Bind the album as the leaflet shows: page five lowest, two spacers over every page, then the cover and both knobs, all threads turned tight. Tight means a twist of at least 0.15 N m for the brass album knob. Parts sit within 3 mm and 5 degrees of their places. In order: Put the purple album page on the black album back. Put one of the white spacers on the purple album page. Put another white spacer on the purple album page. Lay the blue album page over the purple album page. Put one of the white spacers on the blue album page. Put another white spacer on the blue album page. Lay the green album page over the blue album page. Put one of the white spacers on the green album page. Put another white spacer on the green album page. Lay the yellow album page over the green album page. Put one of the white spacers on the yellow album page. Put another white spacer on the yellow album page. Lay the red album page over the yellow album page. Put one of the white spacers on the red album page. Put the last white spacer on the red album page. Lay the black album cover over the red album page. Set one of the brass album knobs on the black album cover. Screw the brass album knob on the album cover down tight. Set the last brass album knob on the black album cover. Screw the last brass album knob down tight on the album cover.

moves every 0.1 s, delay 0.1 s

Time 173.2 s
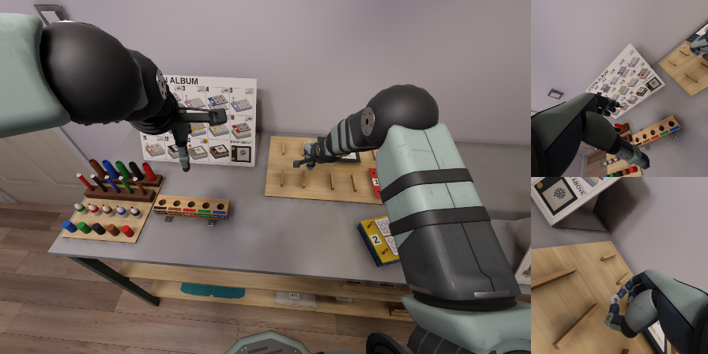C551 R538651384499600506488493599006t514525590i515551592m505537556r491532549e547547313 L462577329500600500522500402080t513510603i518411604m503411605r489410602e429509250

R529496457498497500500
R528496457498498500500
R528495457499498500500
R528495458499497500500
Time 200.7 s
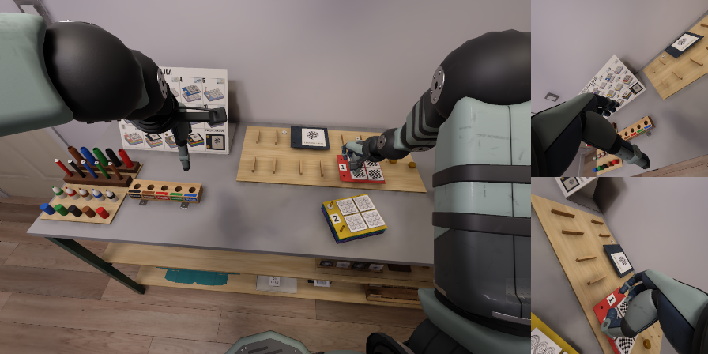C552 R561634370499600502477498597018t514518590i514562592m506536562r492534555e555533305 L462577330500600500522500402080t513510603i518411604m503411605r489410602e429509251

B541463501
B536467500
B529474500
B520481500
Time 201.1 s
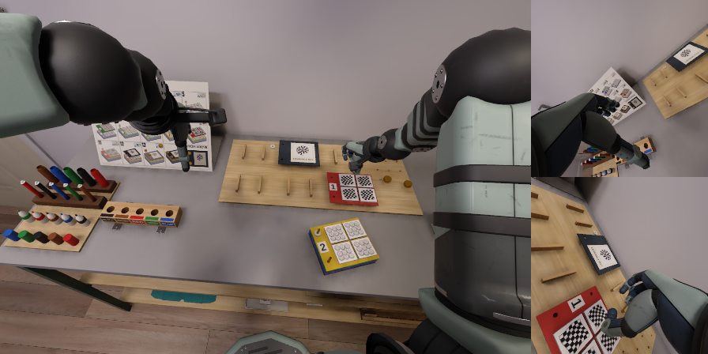C552 R561634370499600502477498597018t514518590i514562592m506536562r492534555e555532304 L461577329500600500522500402080t513510603i518411604m503411605r489410602e428509249

B510490500
hold
hold
hold
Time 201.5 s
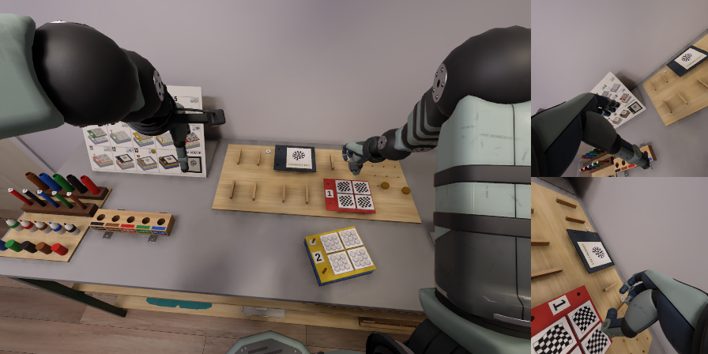C551 R561633370500600503477497597018t514518590i514562592m506536562r492534555e555532305 L461576329500600501522501402080t513510603i518411604m503411605r489410602e429509250

hold
hold
hold
hold
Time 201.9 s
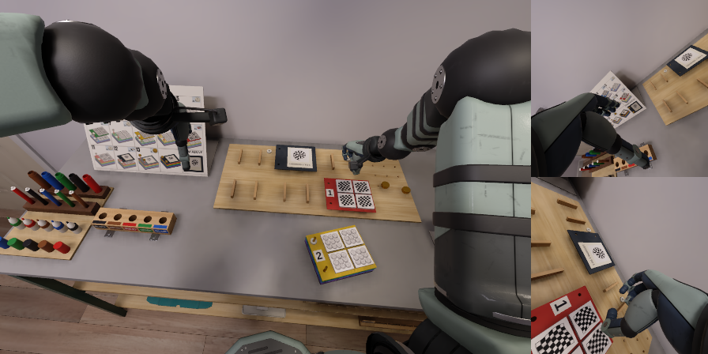C552 R561634370499600502477498597018t514518590i514562592m506536562r492534555e555532305 L462577329500600500522500402080t513510603i518411604m503411605r489410602e429509250

hold
hold
hold
R504506510500502499500
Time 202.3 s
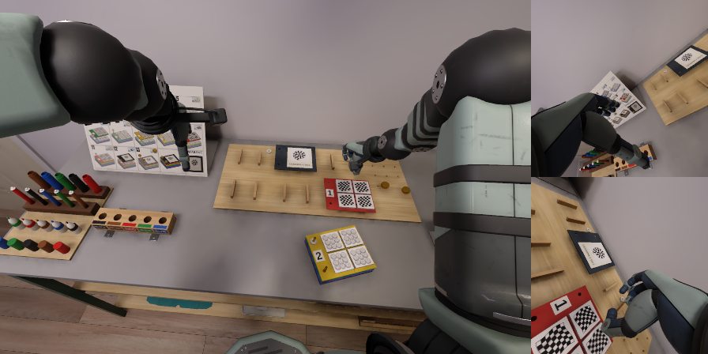C551 R562633370499600503477497597018t514518590i514562592m506536562r492534555e556532306 L462577329500600501522500402080t513510603i518411604m503411605r489410602e429509251

R509513520501505498500
R512517528501508497500
R514519533502509496500
R516522536502510495500
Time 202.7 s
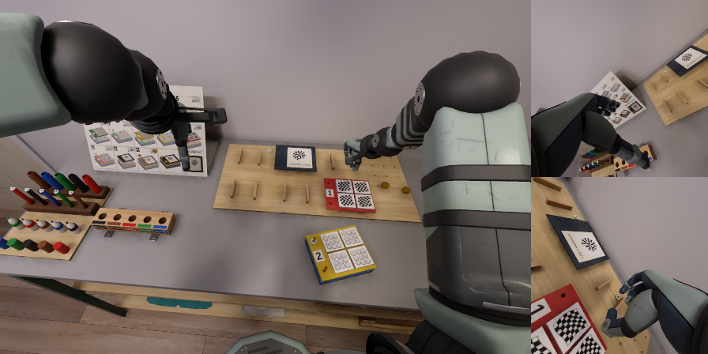C551 R567641382504600504487497599018t514518590i514562592m506536562r492534555e555543311 L462577329500600500522500402080t513510603i518411604m503411605r489410602e429509251

R516522537502511495500
R515520535502511495500
R513518531502509495500
R511514524502507496500
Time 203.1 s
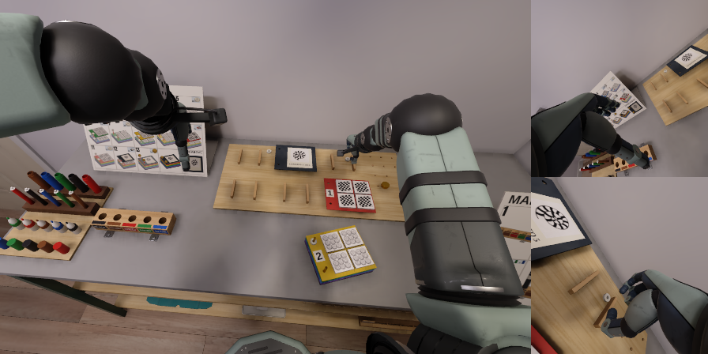C552 R574650399512599504502495600018t514518590i514562592m506536562r492534555e555560317 L462577329500600500522500402080t513510603i518411604m503411605r489410602e429509250

R508510517502505498500
R504505509
hold
hold
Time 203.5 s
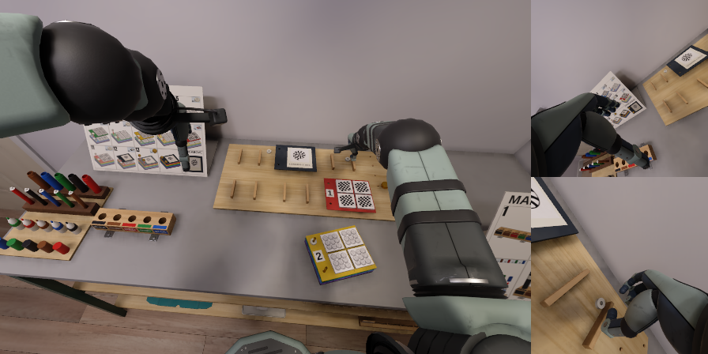C552 R576654404513599505507494600018t514518590i514562592m506536562r492534555e556568318 L462577329500600500522500402080t513510603i518411604m503411605r489410602e429509250

hold
hold
R498508499500500499500
R498517499
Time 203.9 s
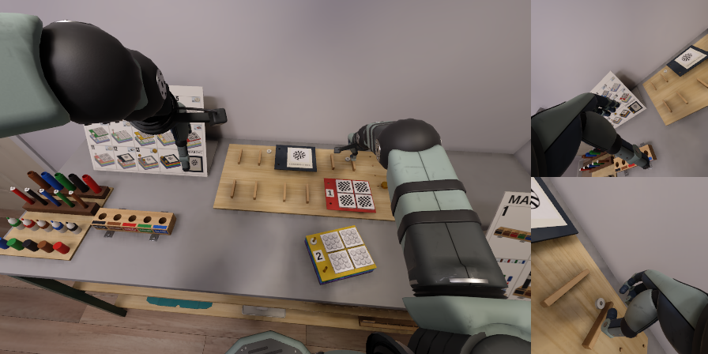C551 R576656404514599505507494600018t514518590i514562592m506536562r492534555e556569319 L462577329500600500522500402080t513510603i518411604m503411605r489410602e429509251

R499518499
R500514499
R499510498
R499506498
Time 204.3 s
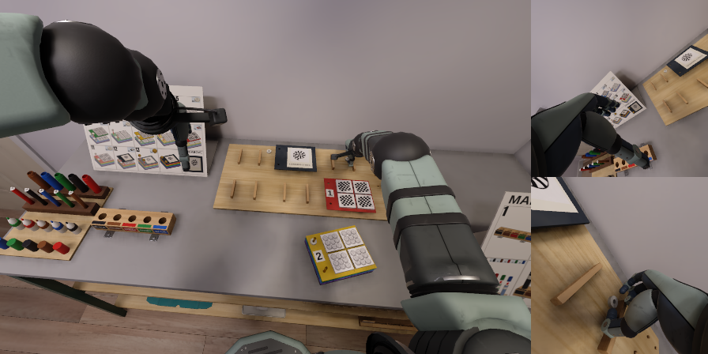C552 R576662404514599505507494600018t514518590i514562592m506536562r492534555e556576319 L462577329500600500522500402080t513510603i518411604m503411605r489410602e429509250

hold
R500500498
hold
Rt500499501
Rt500501501i500498500
Rt500505501i500495500
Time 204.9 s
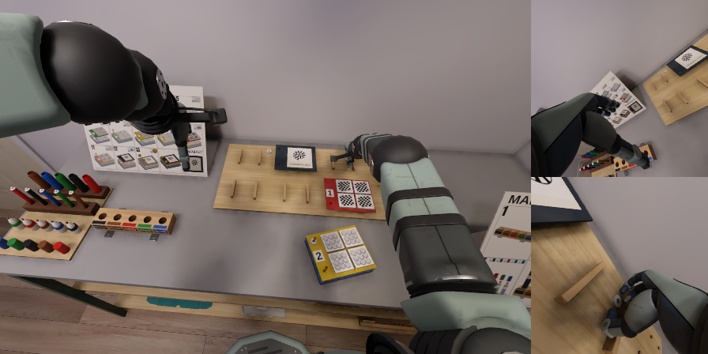C551 R576663404514599505507494600018t514518590i514561591m506536562r492534555e557577319 L462577329500600500522500402080t513510603i518411604m503411605r489410602e429509251

Rt500508500i500492500
Rt500509500i500495500
Rt501501500i501495500
R499500499t501499500
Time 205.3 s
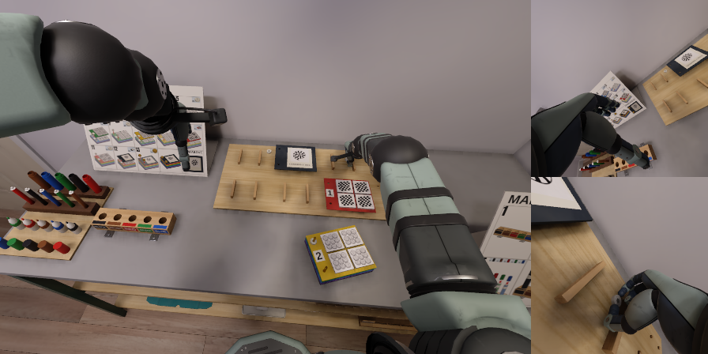C551 R576663404514599505507494600007t514525590i515554591m506536562r492534555e557577319 L462577329500600500522500402080t513510603i518411604m503411605r489410602e429509251

Rt500499500i500497500
R499500498t500502500
Ri499500500
Rt500501500i500498499r500500499
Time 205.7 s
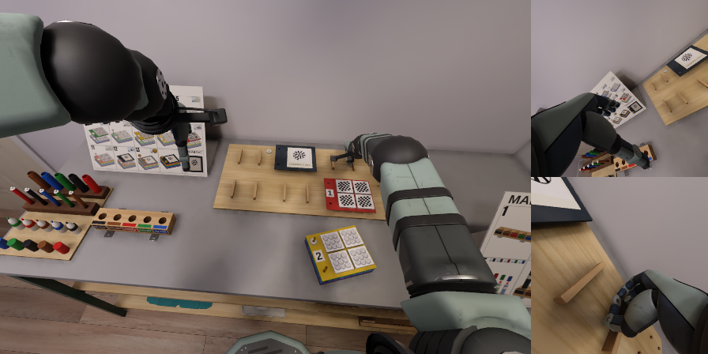C551 R576663404514599505507494600007t514525590i515552591m506536562r492534555e557577319 L462577329500600500522500402080t513510603i518411604m503411605r489410602e429509251

Rt501502499i501496498m500500497r500500497
hold
Rt501503499i501496499m500500497r500500498
Rm500500497r500500498
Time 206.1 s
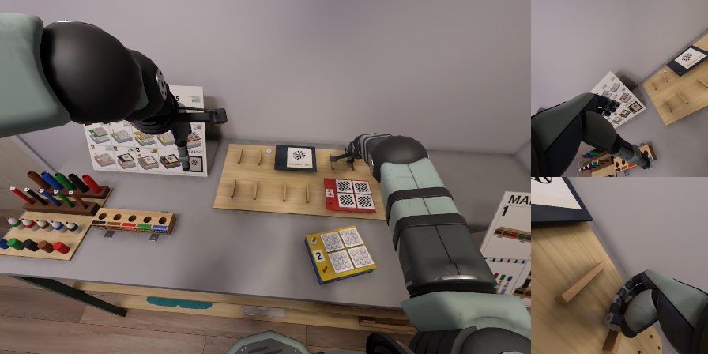C551 R576663404514599505507494600006t514526589i515551591m506536559r492534552e557577319 L462577329500600500522500402080t513510603i518411604m503411605r489410602e429509251

Rr500500498
Rm500500498r500499499
hold
Rr500499499
Rr500499499
hold
Rr500499499
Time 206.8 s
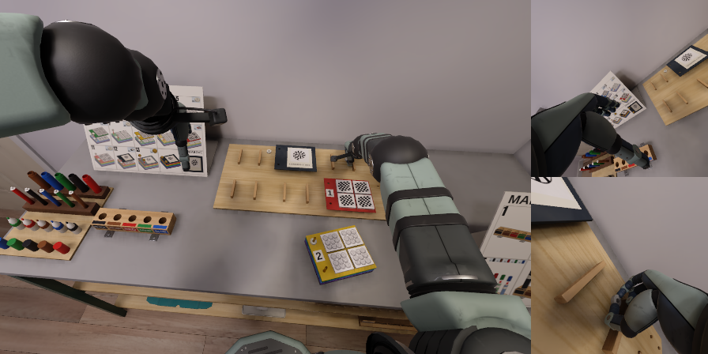C551 R576663404514599505507494600005t515526590i515551591m506536556r492532550e557577319 L462577329500600500522500402080t513510603i518411604m503411605r489410602e429509251

hold
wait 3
R499495499
R499490499
R499483499
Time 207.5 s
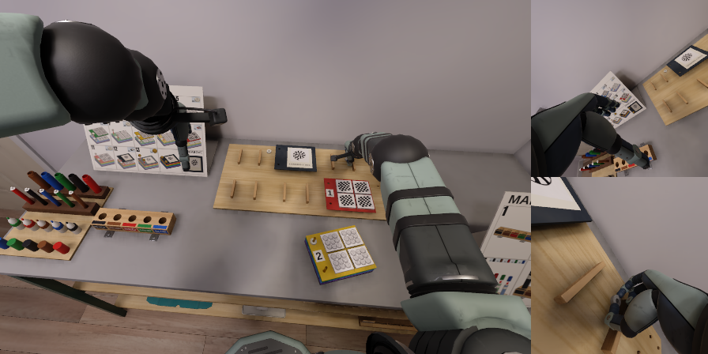C552 R576660404514599505507494600005t515526590i516551591m506536556r492532549e556575319 L462577329500600500522500402080t513510603i518411604m503411605r489410602e429509250

R499479498
R499475498
R500476498
R500484499
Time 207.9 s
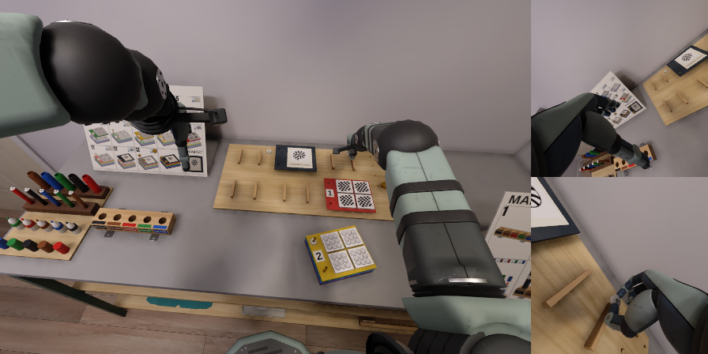C551 R576651404514599506507493600005t515526590i516551591m506536556r492532549e556566319 L462577329500600500522500402080t513510603i518411604m503411605r489410602e429509250

R499494499
hold
hold
B500501500
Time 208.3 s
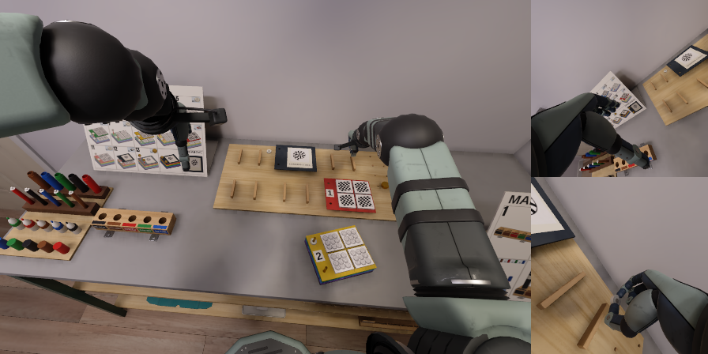C552 R576651404514599505507494600005t515526590i516551591m506536556r492532549e556566318 L462577329500600500522500402080t513510603i518411604m503411605r489410602e429509250

B498509500
B494523500
B491537500
B489547500
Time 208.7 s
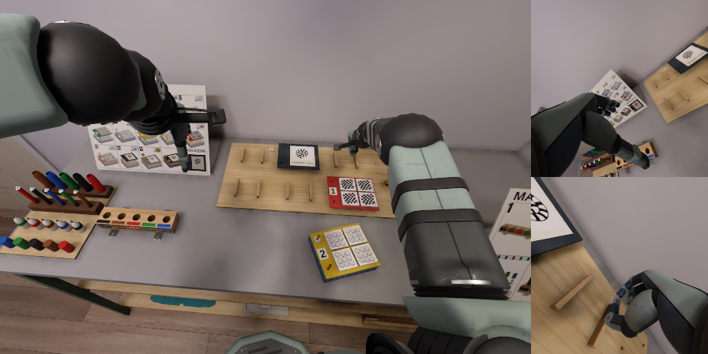C552 R574651403514599505507494600005t515526590i516551591m506536556r492532549e552565317 L461577329500600500522500402080t513510603i518411604m503411605r489410602e426509249

B489549500
B489545500
B492533500
B496518500
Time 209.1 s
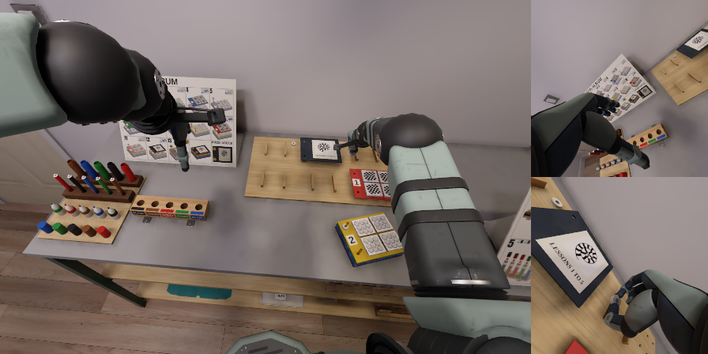C551 R577649404515599506507493600005t515526590i516551591m506536556r492532549e558566320 L462577330501600501522500402080t513510603i518411604m503411605r489410602e432509252

hold
hold
hold
hold
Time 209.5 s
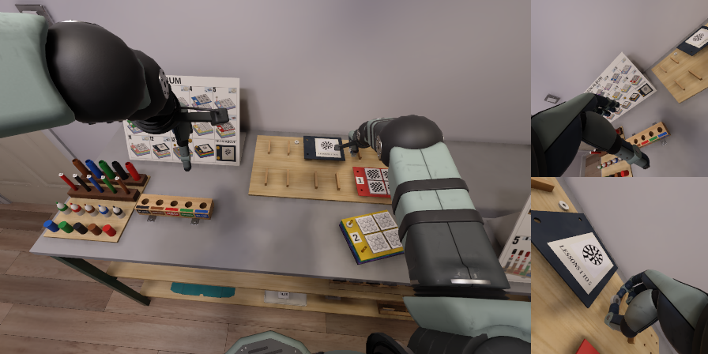C552 R575651404514599505507494600005t515526590i516551591m506536556r492532549e555566318 L462577329500600500522500402080t513510603i518411604m503411605r489410602e428509250

hold
hold
hold
hold
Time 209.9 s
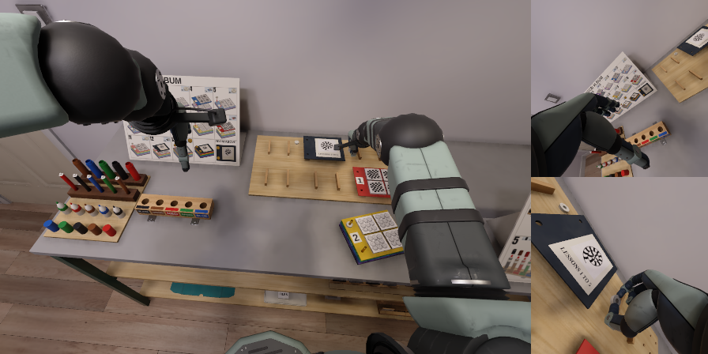C551 R576650404514599505507494600005t515526590i516551591m506536556r492532549e556566319 L462577329500600501522500402080t513510603i518411604m503411605r489410602e430509251

hold
hold
R497497485500497500500
R495496471500493501500
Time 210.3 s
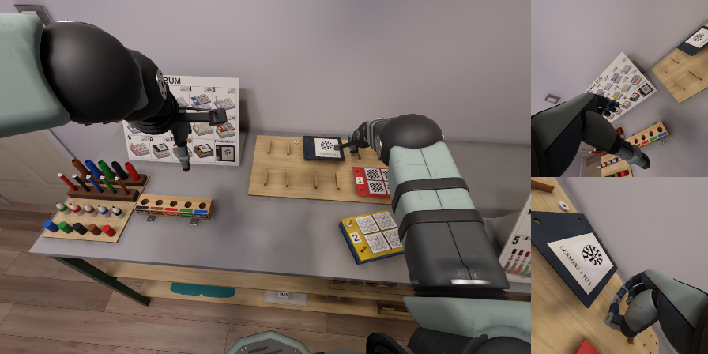C552 R575651401514599505505494600005t515526590i516551591m506536556r492532549e555563318 L462577329500600500522500402080t513510603i518411604m503411605r489410602e429509250

R494494460499491501500
R495495454498489501500
R494495450498486502500
R493495448498484503500
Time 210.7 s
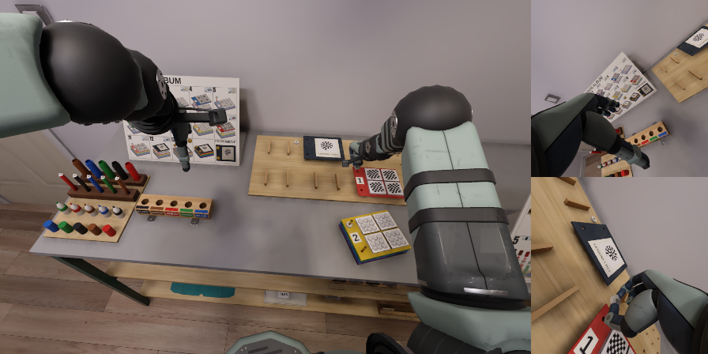C551 R573649383511599506487496599005t515526590i516551591m506536556r492532549e556549314 L462577329500600500522500402080t513510603i518411604m503411605r489410602e429509251

R493495447498484503500
R493495447498484502500
R493495448498483502500
R493496448497483502500
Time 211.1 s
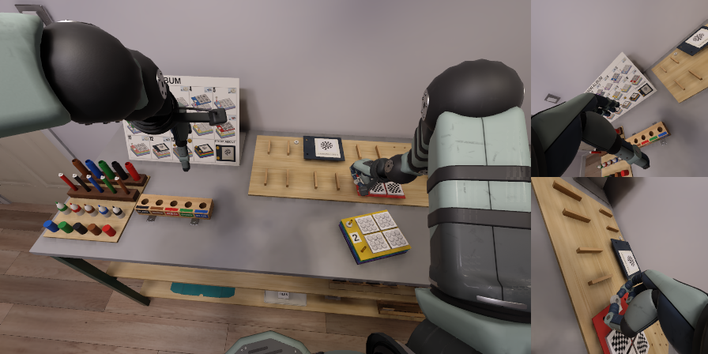C551 R570647360507600506463497593005t515526590i516551591m506536556r492532549e561540310 L462577329500600500522500402080t513510603i518411604m503411605r489410602e429509251

R493497447497483502500
R493497447498483503500
R493497448498483503500
R493498449498484502500
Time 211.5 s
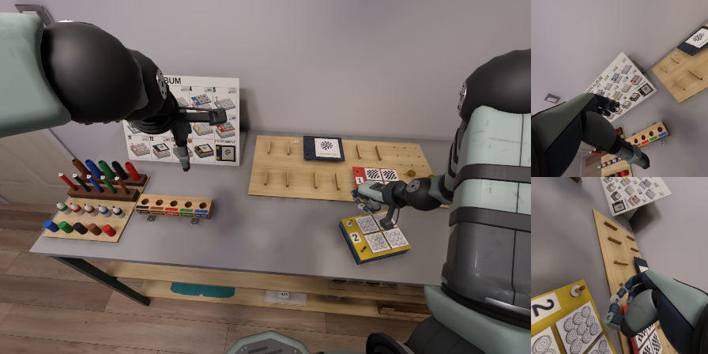C551 R567646337503600504441499581005t515526590i516551591m506536556r492532549e568537306 L462577329500600500522500402080t513510603i518411604m503411605r489410602e429509251

R493499452498486501500
R494499457498488501500
R495499465499491501500
R496500474499494501500
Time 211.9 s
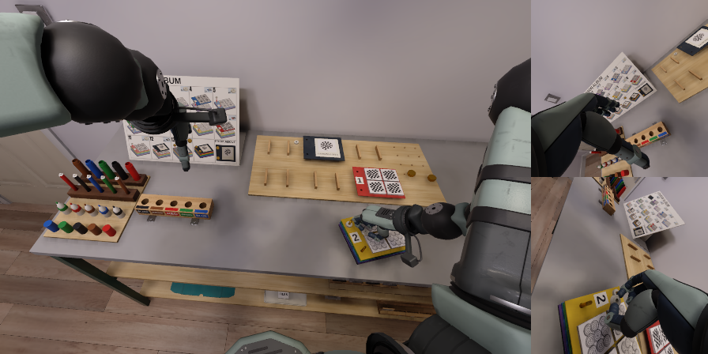C551 R565646318500600502427499569005t515526590i516551591m506536556r492532549e574536304 L462577330500600500522500402080t513510603i518411604m503411605r489410602e429509251

R498500485
hold
hold
hold
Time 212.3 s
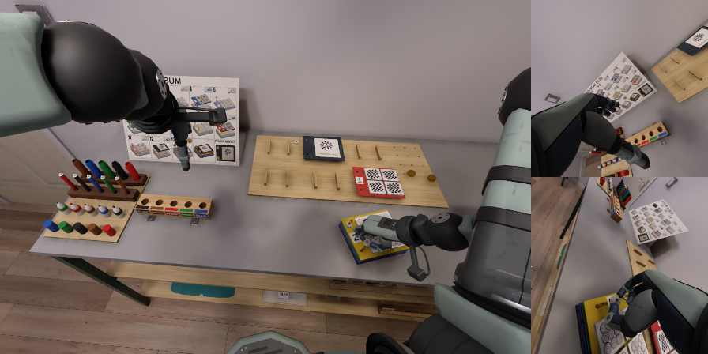C551 R565646315500600501426499567005t515526590i516551591m506536556r492532549e576536303 L462577330500600500522500402080t513510603i518411604m503411605r489410602e429509251

R499501496504499495500
R499503493507499491500
R499504495505499494500
R499505498
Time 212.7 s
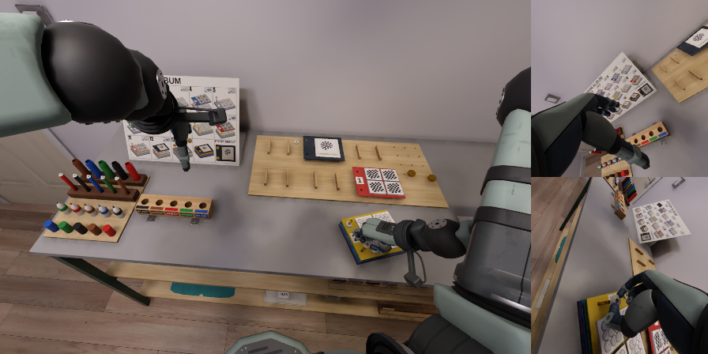C551 R565648313508599508425501566005t515526590i516551591m506536556r492532549e576537304 L462577330500600500522500402080t513510603i518411604m503411605r489410602e429509251

R500506499
R500507499
R499507499
R499506499
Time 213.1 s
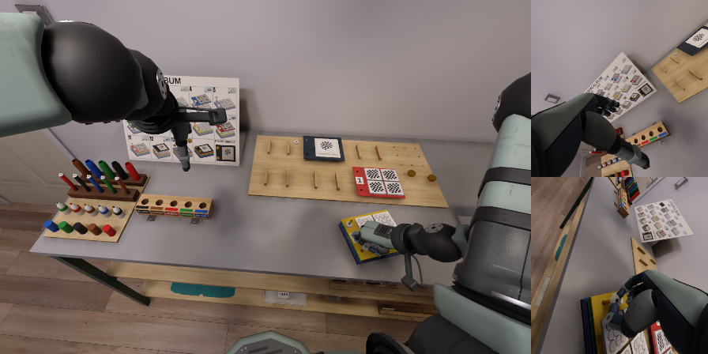C551 R565651313508599508425501566005t515526590i516551591m506536556r492532549e578541305 L462577330500600500522500402080t513510603i518411604m503411605r489410602e429509251

R499505499
R500505499
R500503499
hold
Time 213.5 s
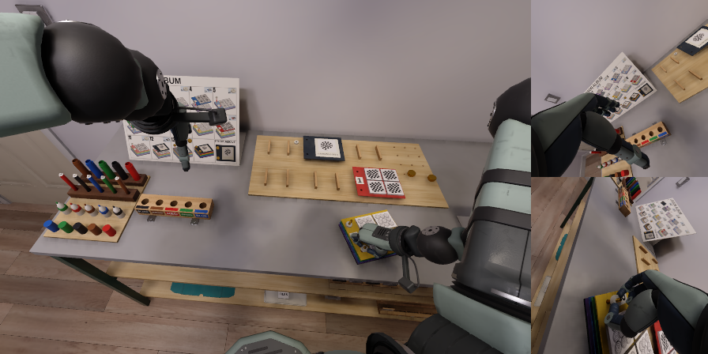C551 R565653314508599508425501566005t515526590i516551591m506536556r492532549e579543306 L462577330500600500522500402080t513510603i518411604m503411605r489410602e429509251

hold
R499503498501501500500
R498506498
R499507499e500509505
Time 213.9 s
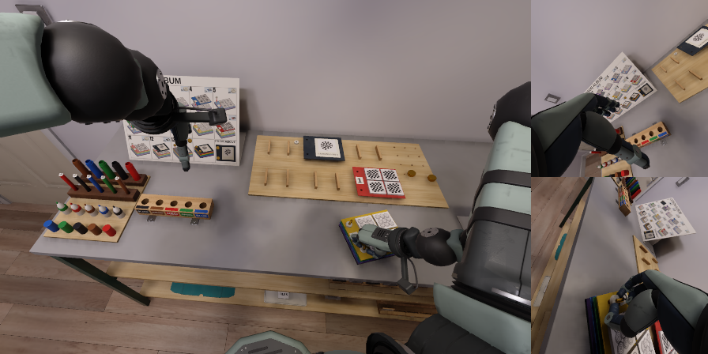C551 R565655313508599509425500566005t515526590i515551591m506536556r492532549e580545306 L462577330500600500522500402080t513510603i518411604m503411605r489410602e429509251

R499506499e499508505
hold
hold
hold
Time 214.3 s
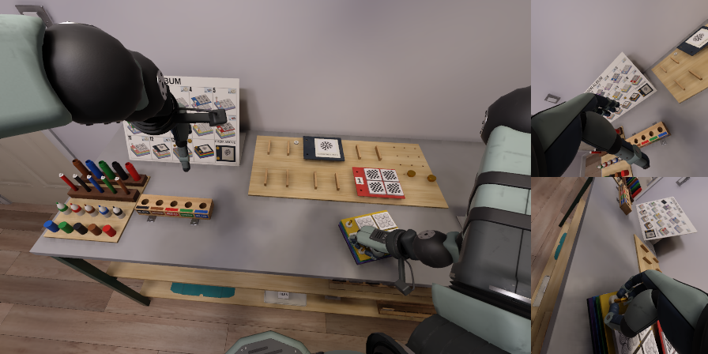C551 R564656314508599509425500566007t515524590i516552591m505537554r492532549e580547307 L462577330500600500522500402080t513510603i518411604m503411605r489410602e429509251

hold
Rt500501500i500499500m500500501
Rt500499500i500501500m500500501
Rm500500501
Rt500499500m500500501
Rt500498500i500502500m500500501
Rt500497500i500503500
Rt499495501i499507500m500500502r500500501
Rt499497500r500501503
Ri499504500m500500508r500502505
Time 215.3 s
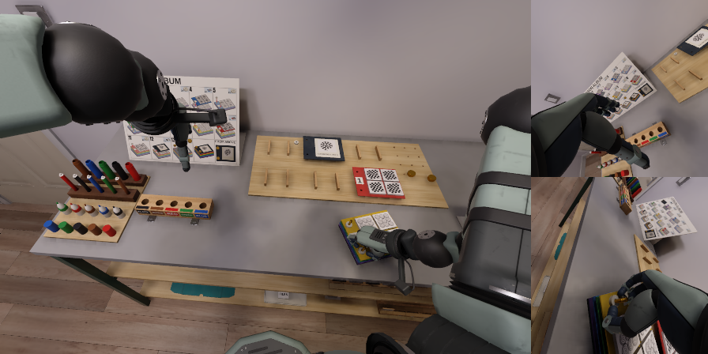C551 R564656314508599509425500566014t514520590i515558591m505537554r492532550e580547307 L462577330500600500522500402080t513510603i518411604m503411605r489410602e429509251

Rr500501504
Rm500501508r500501503
Rm500501505
Rm500501504
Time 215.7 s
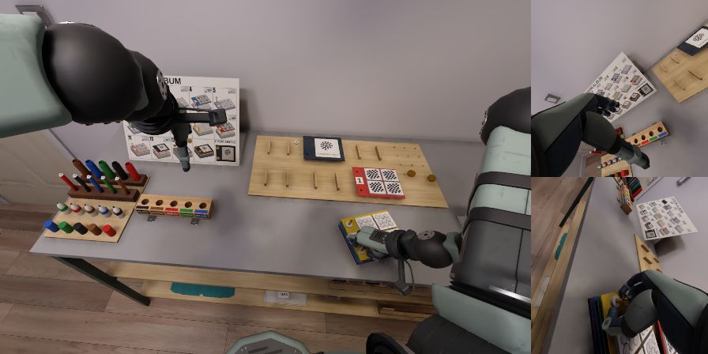C551 R564657313508599509425500566015t514520590i514559591m505537564r492533555e580547307 L462577329500600500522500402080t513510603i518411604m503411605r489410602e429509251

hold
Rt500499500i500501500
R500491499t500495501i499504500
R500478499i499505500
R502472506500503501500m500499498
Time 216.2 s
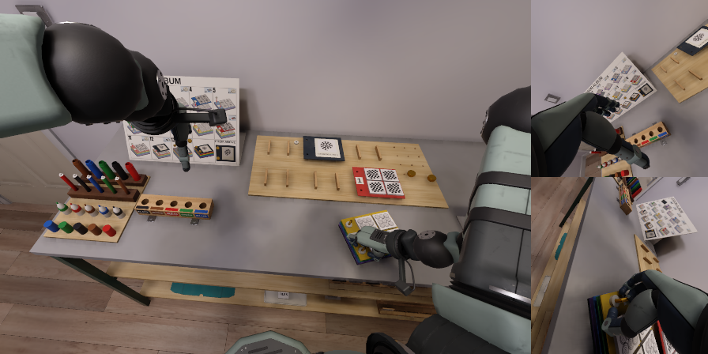C551 R565654313508599509425500566020t514517590i514561591m505537566r492533555e578542305 L462577329500600500522500402080t513510603i518411604m503411605r489410602e429509251

R507474517500507501500m500499497
R514483528500512501500m500499497
R519494537499516502500m500500498
R520501540499517502500
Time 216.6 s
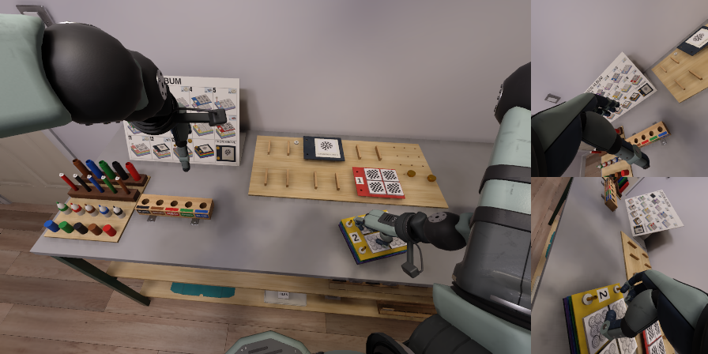C551 R570645323507600507435499576023t514515591i513564591m505536563r492533555e573535304 L462577330500600500522500402080t513510603i518411604m503411605r489410602e430509251

R520502538500517502500
R519501536500518502500
R518501535500518502500
R517501535500518502500
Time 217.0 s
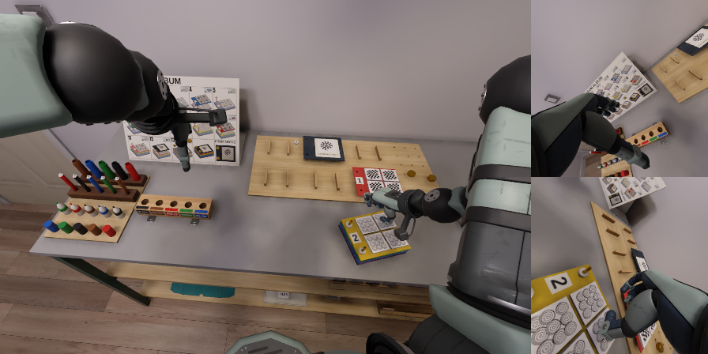C551 R578646340505600504458498591023t514515591i513564591m505537562r492533555e570537306 L462577329500600500522500402080t513510603i518411604m503411605r489410602e429509251

R518501535499518502500
R518501536499518502500
R519501536500517502500
R519501536500516501500
